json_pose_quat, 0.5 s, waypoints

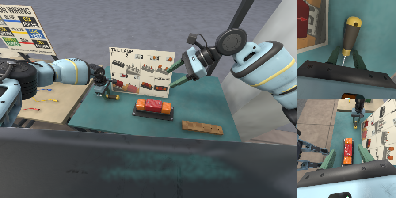R 433 -69 304, 2 71 -71, 98 13 16, 70. L 544 327 22, 0 1 -100, -99 13 0, 42. Base. Head 4 52. Camera 83 5 597, 61 4 -79, 6 -100 0
{"right": {"position": [0.433, -0.069, 0.304], "rotation": [0.236, -0.585, -0.714, -0.303], "gripper": 0.070}, "left": {"position": [0.544, 0.327, 0.022], "rotation": [0.003, -0.660, 0.751, 0.003], "gripper": 0.042}, "base": [0.000, 0.000, 0.000], "head": [0.063, 0.907]}

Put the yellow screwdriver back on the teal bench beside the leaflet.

{"left": {"position": [0.544, 0.327, 0.101], "gripper": 0.046}}
